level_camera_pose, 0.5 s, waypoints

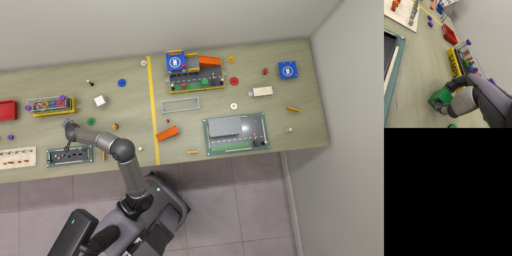R -605 1283 206, 0 100 0, -78 0 63, 26, tips 13 19 105, 20 58 106, 5 58 106, -8 34 55. Base. Camera 1319, 0 99 16, 100 0 0
R349821301500600500422500563026t500500500i500500500m500500500r500500500 B500500500

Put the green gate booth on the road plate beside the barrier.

R356803304500600500423500564009t501513497i499495499m500493498r500500496
